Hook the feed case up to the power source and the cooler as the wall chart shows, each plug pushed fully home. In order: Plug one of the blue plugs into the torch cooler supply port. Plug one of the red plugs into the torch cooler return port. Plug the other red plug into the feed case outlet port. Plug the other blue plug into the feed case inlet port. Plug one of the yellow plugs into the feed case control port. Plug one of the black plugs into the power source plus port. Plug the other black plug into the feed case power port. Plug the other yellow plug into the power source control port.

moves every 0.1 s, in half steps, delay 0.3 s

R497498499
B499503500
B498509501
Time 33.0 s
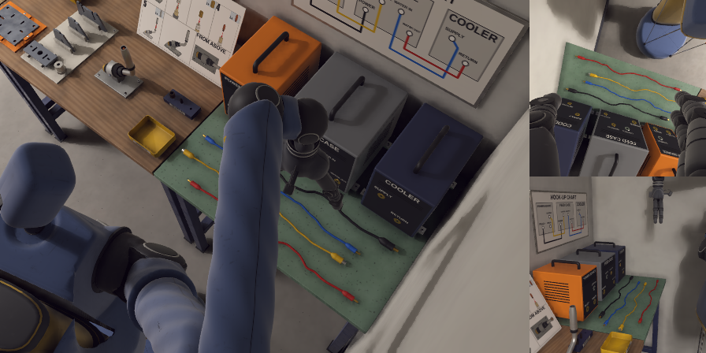C564 R515745365500600500407500537152t500408677i515590678m485590678e488669256

B496518503
B494527505
B493535506
B491543506
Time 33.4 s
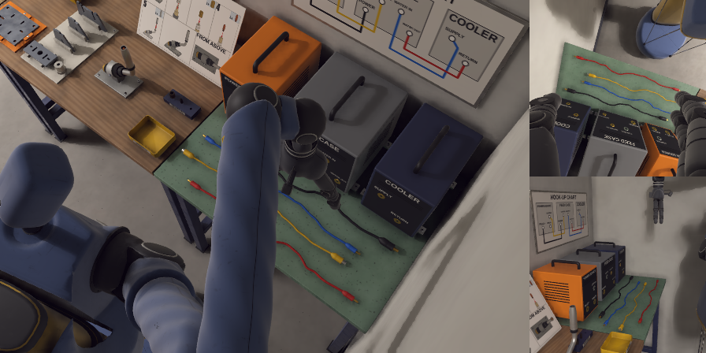C564 R513745365500600500407500537152t500408677i515590678m485590678e487669257

B489550507
B488556509
B487560510
B486564510
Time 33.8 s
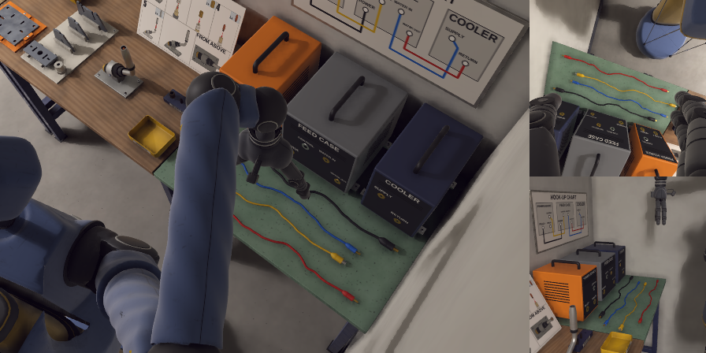C564 R495745371500600500406500535152t500408677i515590678m485590678e473669261

B485567510
B485568510
B485567510
R497498499 B486565510
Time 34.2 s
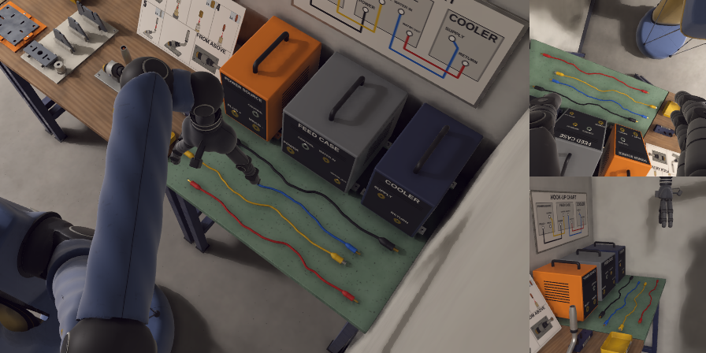C564 R466745379500600500405500532152t500408677i515590678m485590678e449669269

B486563510
B487559509
B488553508
B490547507
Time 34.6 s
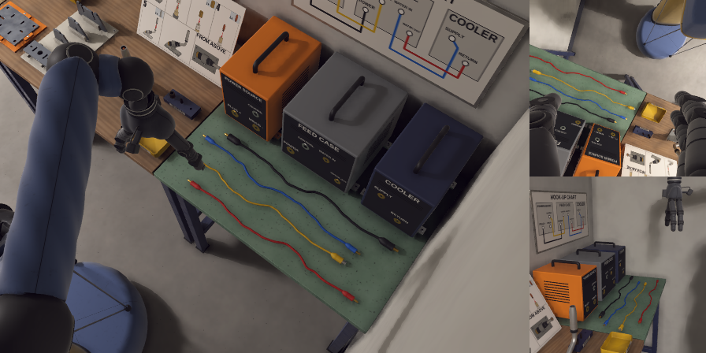C564 R435745386500600500404500529152t500408677i515590678m485590678e421669276

B491540506
B493532505
B495523504
B497514502
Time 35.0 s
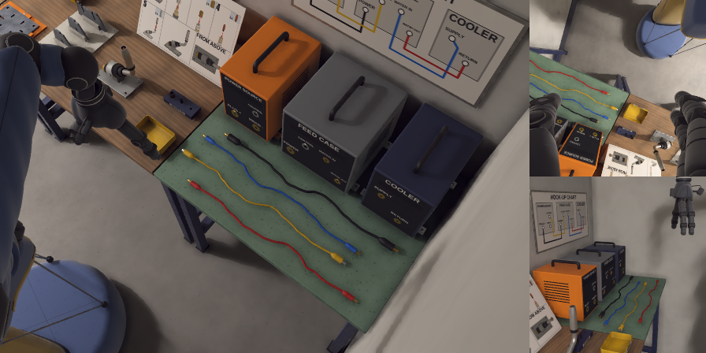C564 R411745391500600500404500527152t500408677i515590678m485590678e399669280

hold
hold
hold
hold
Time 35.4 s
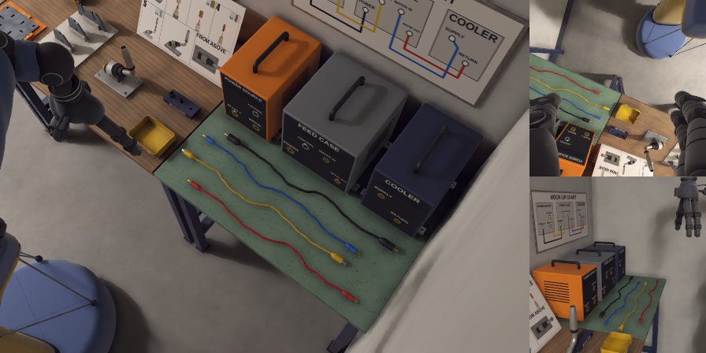C564 R402745393500600500403500526152t500408677i515590678m485590678e388669282

hold
hold
hold
hold
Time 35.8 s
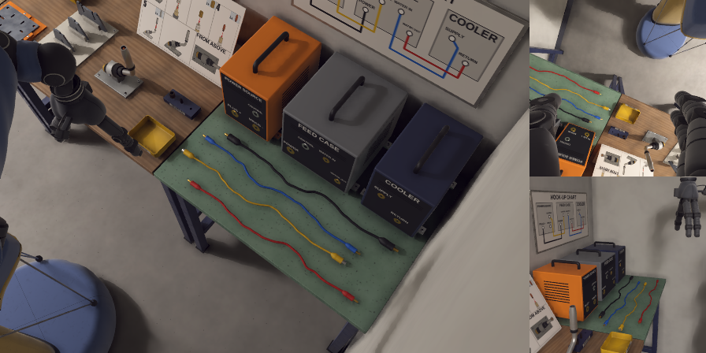C564 R402745393500600500404500526152t500408677i515590678m485590678e388669283

R497496499
R496486499e504492499
R496472499e504476499
R496456499e502462499
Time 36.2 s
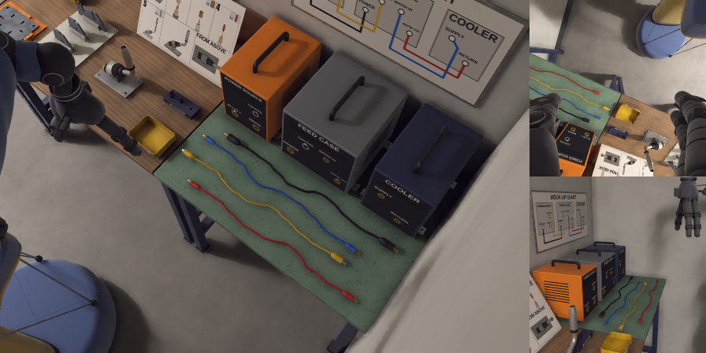C564 R402745393500600500403500526152t500408677i515590678m485590678e388669283

R497448499e498456501
R497448499e498458501
R497454499e502462499
R497458499e506464498
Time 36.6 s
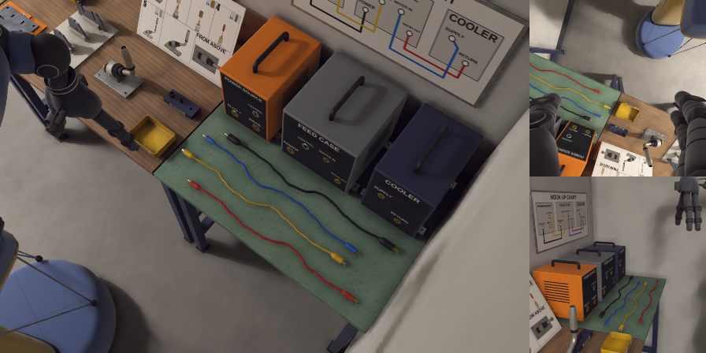C564 R402738393500600500403500526152t500408677i515590678m485590678e387663283

R497460499e508464497
R496470499e514468497
R496484499e514482497
hold
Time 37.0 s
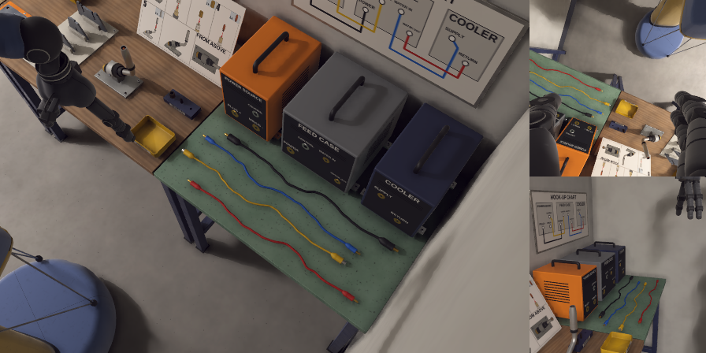C564 R402728393500600500404500526152t500408677i515590678m485590678e387654283

hold
hold
hold
hold
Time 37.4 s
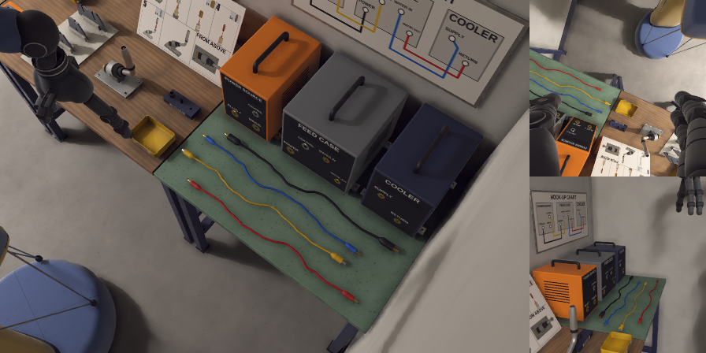C564 R402725393500600500404500526152t500408677i515590678m485590678e388649283

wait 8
R523508505502506499500t500503500i500497500m500497500
R552520512502512499500t500512500i500489500m500489500
R580532518502518499500i500488500m500488500e530512515
R598538522503522497500t500510499i500489499m500489499e515500518
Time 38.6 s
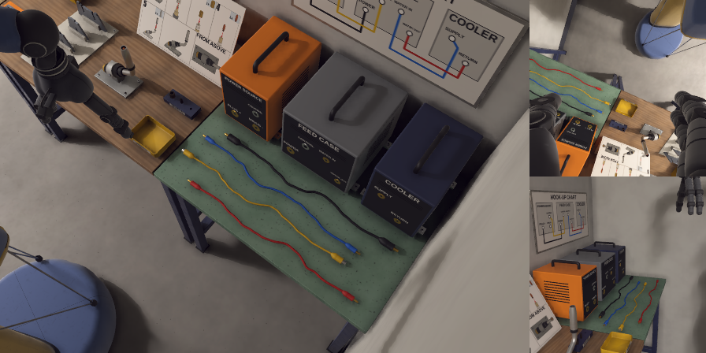C564 R402725393500600500404500526152t500408677i515590678m485590678e388649283

R611542522504524494500t500508499i500490499m500490499e528508522
R618542524506528494500t500507500i500489500m500489500e554522524
R624548524506530494500t500506500i500488500m500488500
R625552522506530494500t500506500i500488500m500488500
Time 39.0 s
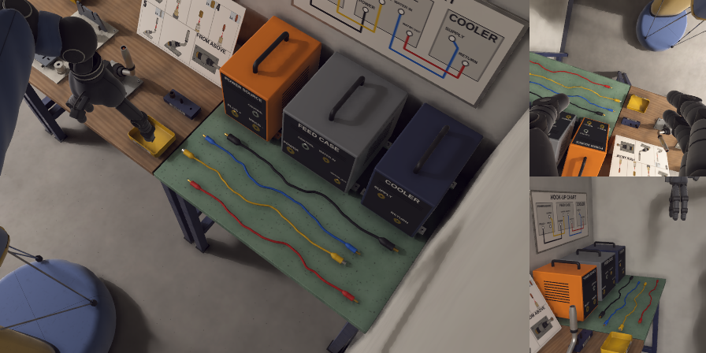C564 R419732396500600501408499538134t500420677i515577678m485577678e393651286

R623556516504530492500t500507500i500488500m500488500
R621560508504532492500t500508500i500488500m500488500
R614564500504534494500t500508500i500488500m500488500
R613570492504536494500t500509500i500488497m500488497
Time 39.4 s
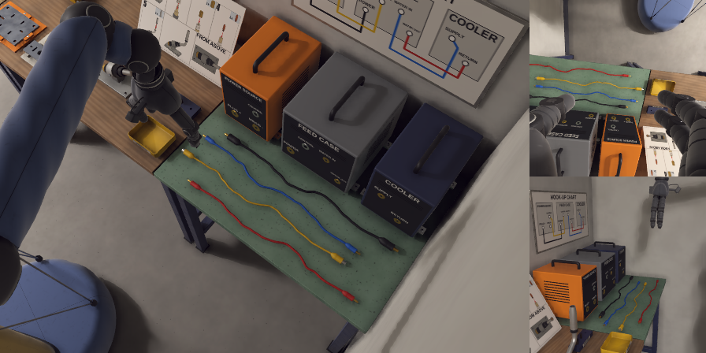C564 R446743402502600505418499557112t500429677i515564678m485564678e406656293

R611576484502538493500t500509500i500488492m500488492e546538518
R606582477502540493500t500510500i500487486m500487486e530520526
R598584472503542495500t500510500i500488485m500488485e537532517
R593586463501544496500t500510497i500489490m500489490
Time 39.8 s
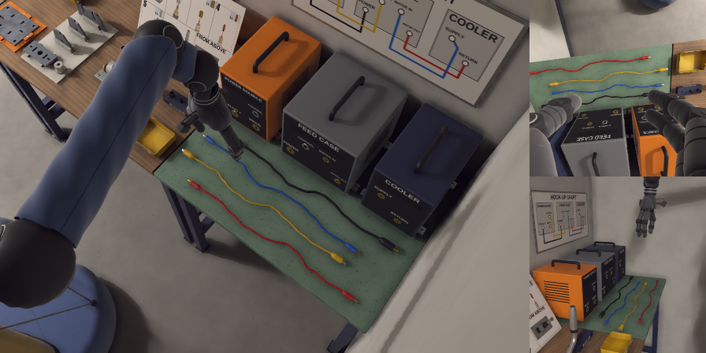C564 R473757402505600506435499576088t500438677i515549677m485549677e420665298

R593592456501544496500t500512489i500497495m500497495
R590596455501546496500t500512485i500498499m500498499
R588594454501546496500t500512486i500497500m500497500
R586592455499544496500t500510491
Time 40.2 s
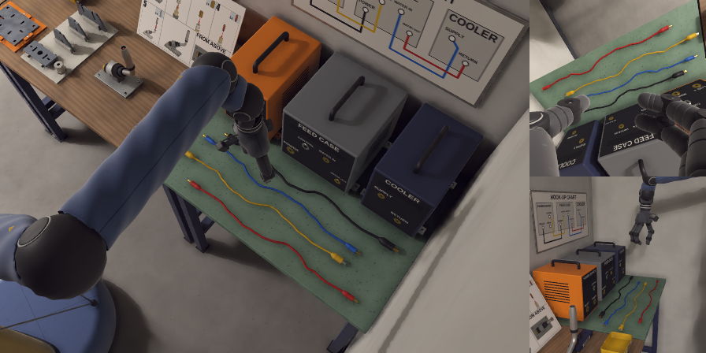C564 R495776397508600504461500592060t500450676i515533661m485533661e428672302

R584592455499544498500t500506498i500499500m500499500
R586594455499546498500t500499503i500496498m500496498
R586592455499544496500t500495502i500499500m500499500e549576526
R584588455499542496500t500500498e545576527
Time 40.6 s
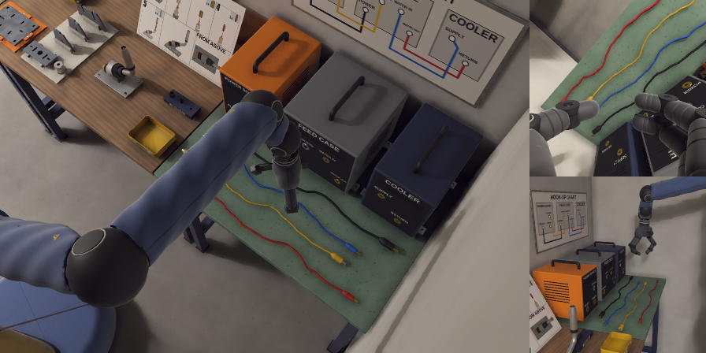C564 R516797387509600501494500600041t500466660i515529660m485529660e439687303

R573578461501536496500e542576526
R563566467501530496500t500503498
R546546474499524496500t500504500
R530530482499516496500t500503500
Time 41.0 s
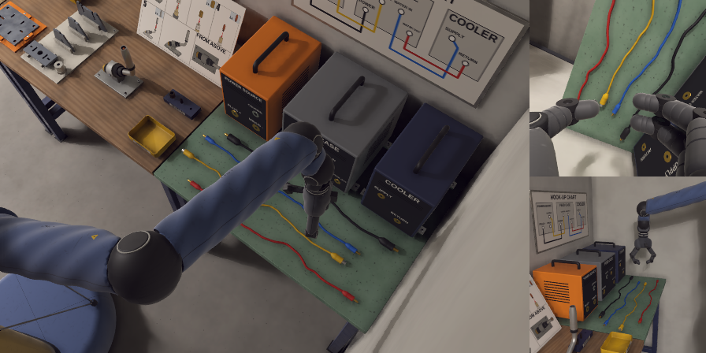C564 R535818377509600497527500596040t500465661i515528660m485528660e449702308

R514514491499508496500
hold
hold
R497494499502500499500
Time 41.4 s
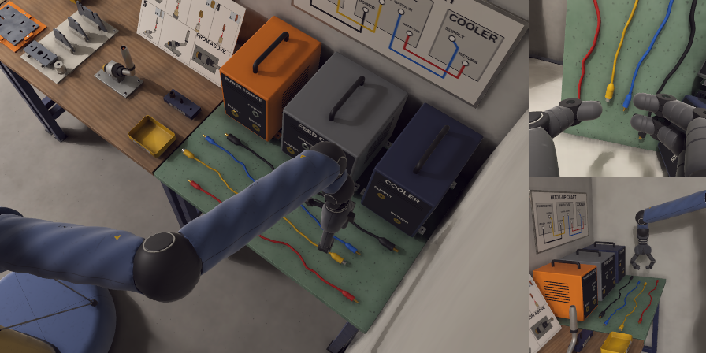C564 R547830372509600495544500590036t500470659i515528660m485528660e454713311

hold
hold
hold
hold
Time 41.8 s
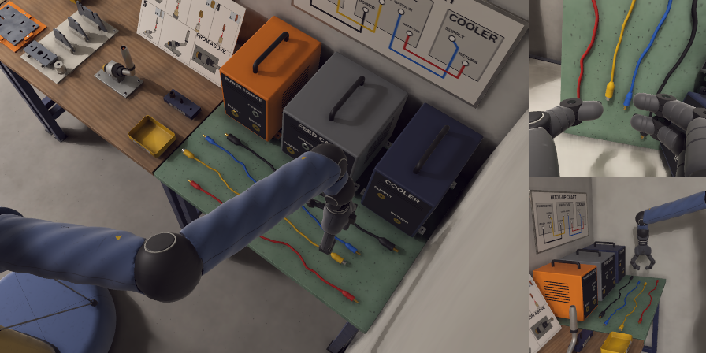C564 R547830371509599495545500589035t500470659i515528660m485528660e454713311

R495494497
R493492498
hold
hold
R496496499
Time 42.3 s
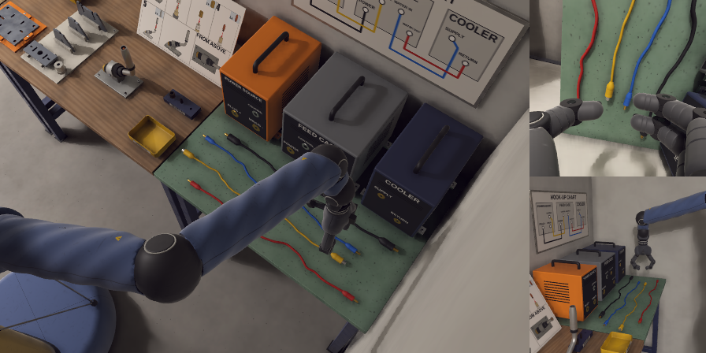C564 R547830371509599496545500589035t500470659i515528660m485528660e454713311

hold
R500498500t500496500i500505500m500505500
R514510504504506499500t500491505i500513509m500513509
R530524509508512497500t500486514i500515516m500515516
R549538513509518497500t500485517
R556546517511522496500
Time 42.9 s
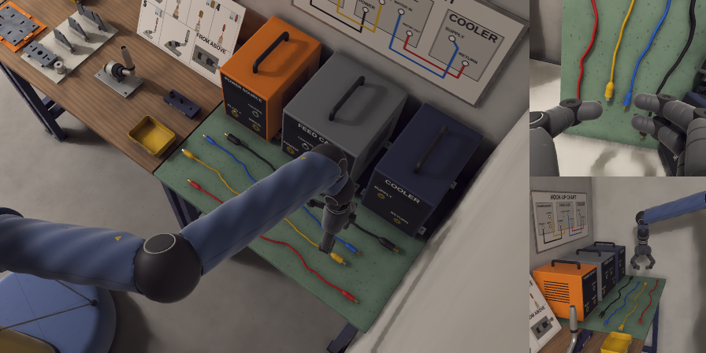C564 R548830372509599496545499589039t500468659i515530661m485530661e454713311

R552548518511520494500i500504504m500504504
R543544515511516494500t500496502
R524536509507510496500t500500499e516552522
R510526505t500500499
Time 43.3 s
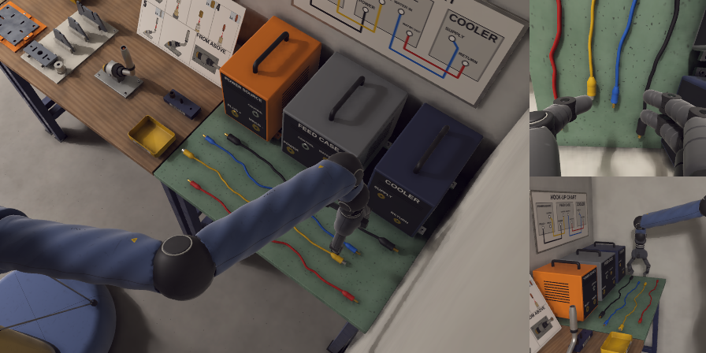C564 R559840376511599502557492582070t500452676i515544676m485544676e459725315

R501512504
hold
hold
hold
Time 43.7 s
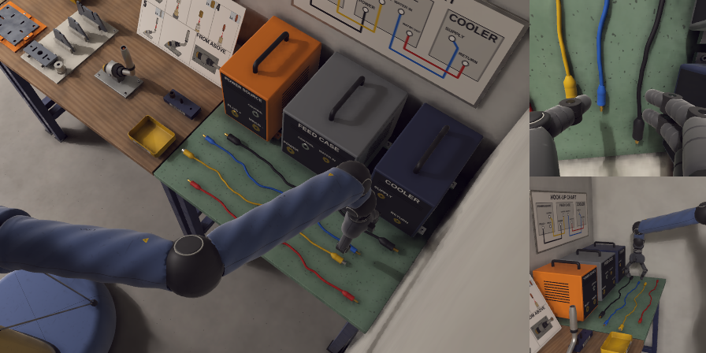C564 R565848378512599505562489578074t500451677i515548678m485548678e462734318

R495512497
R496528499
R492532496
R489526491
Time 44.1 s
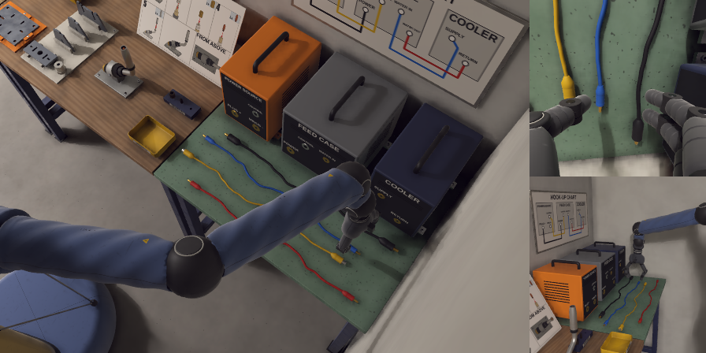C564 R565848379513599505562488578074t500451677i515548678m485548678e462735318

R483510487e499508492
R479498480e496492487
R476492478e494482487
R476494478e495484491
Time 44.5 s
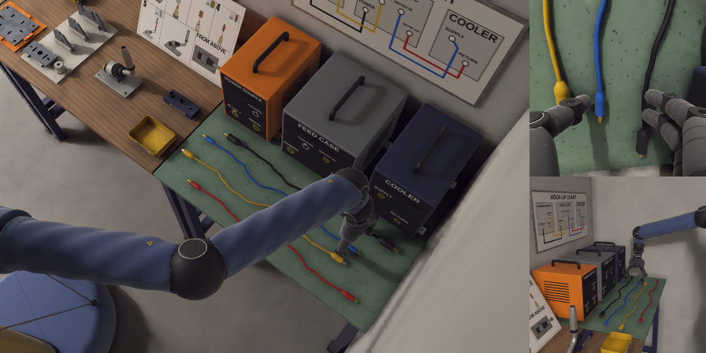C564 R564856378513599505562488578074t500451677i515548678m485548678e463739318

R487484487
R495476497
hold
R496490499
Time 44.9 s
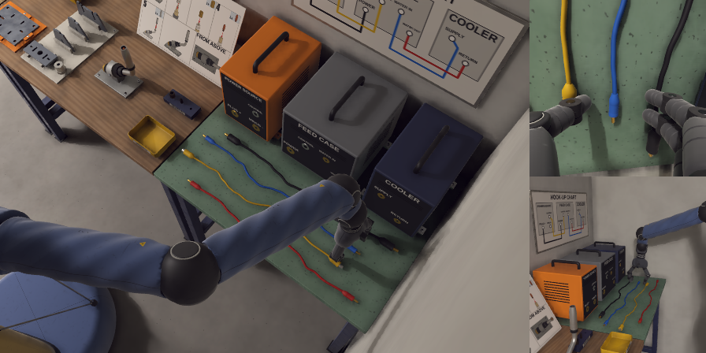C564 R561855374513599505562488578074t500451677i515548678m485548678e461732314

hold
hold
R497492499496500501500t500504495i500496495m500496495
R499492496491500503500t500509489i500488483m500488483e513544527
R499492496489500504500t500512484i500488483m500488483e515550531
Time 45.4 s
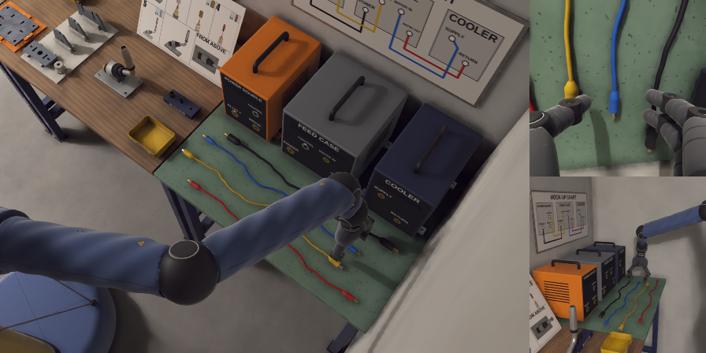C564 R561853374513599505562488578074t500451677i515548678m485548678e460731314

R496494495489502504500t500512487i500489488m500489488e513544534
R496496493491502503500t500508492i500490496m500490496
R494504494492500503500i500490499m500490499
R494512494494500502500t500503499i500494499m500494499
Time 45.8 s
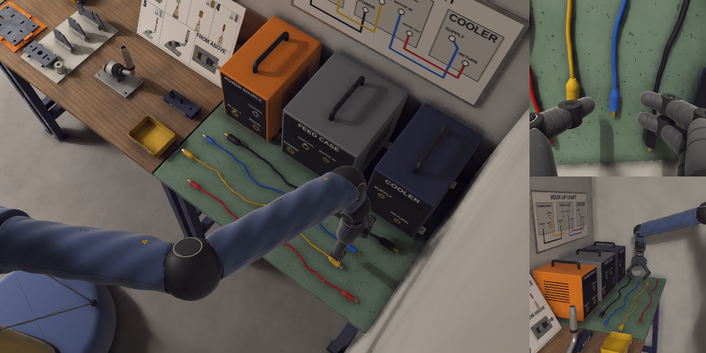C564 R562852374511599500562493578054t500460667i515536665m485536665e462735318

R494518496t500504500i500496499m500496499
R494520496t500506500
R494520496t500503500i500499500m500499500
R494522494t500505498i500497499m500497499
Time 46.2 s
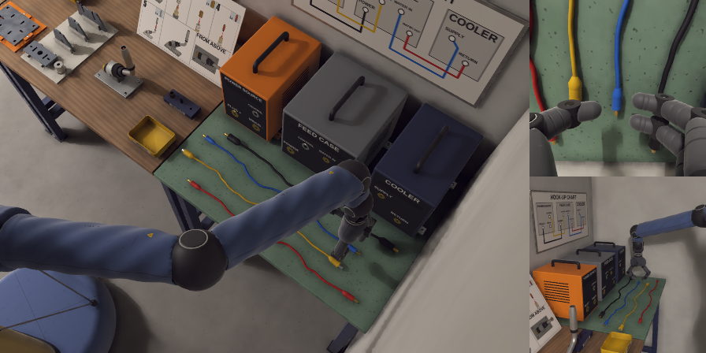C564 R562854374508599494563500578035t500468658i515526660m485526660e463738323

R492522494t500499500i500499500m500499500
R492516496t500503499i500497499m500497499
R494506496t500500501i500501501m500501501
Rt500501501
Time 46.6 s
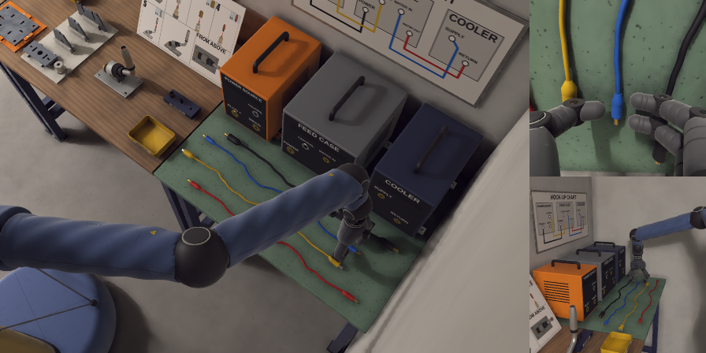C564 R562860374508599493563500578028t500473658i515524660m485524660e464741325

hold
hold
R494490496i500502502
R493484498i500503502
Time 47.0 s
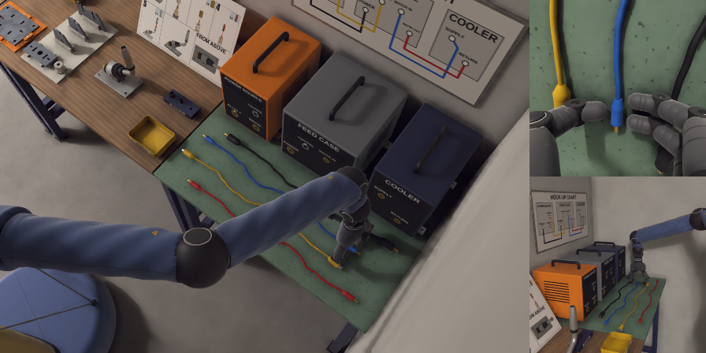C564 R562862374508599494563500578025t500475658i515522659m485523660e464742325

R492484501i500502501
R492490501i500500499
R494502500i500499499
R493510498
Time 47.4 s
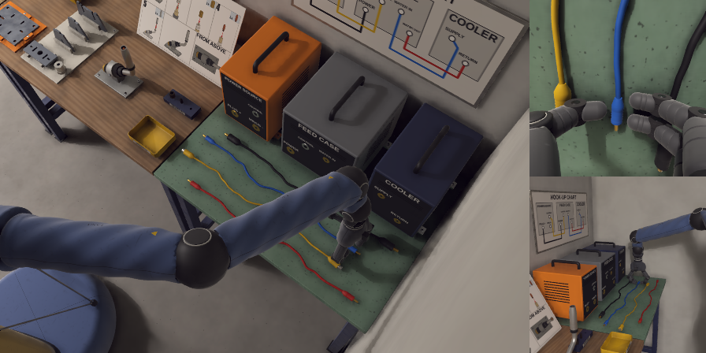C564 R562861374508599494563500578026t500475659i515524661m485524660e464742324

R494506494
R494500494
Ri500501502
hold
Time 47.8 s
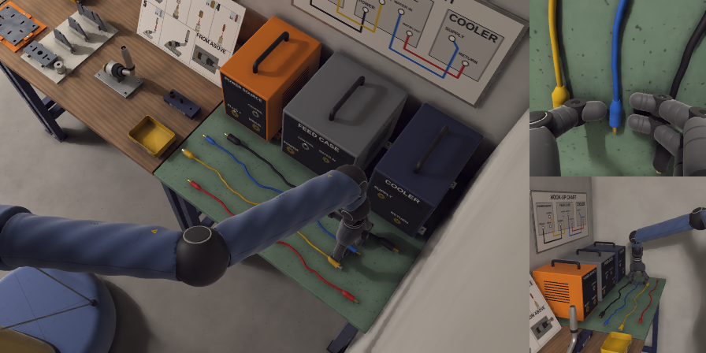C564 R562862375508599493562500578026t500475659i515523659m485524660e464742325

Rt500504500i500498502m500495500
R492500496t500505500i500497502
Rm500495500
Rt500504500i500496501m500494500
Rt500503500i500496501m500495500
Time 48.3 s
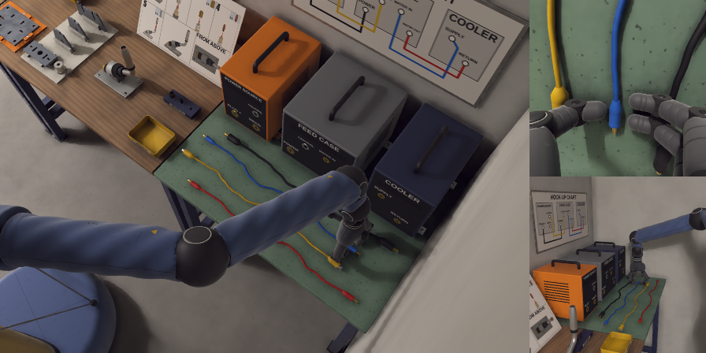C564 R562862375508599494562500578025t500475659i515523659m485523660e464742325

Rt500503500m500495500
Rt500498500i500497502m500500499
Ri500497501
Ri500497501
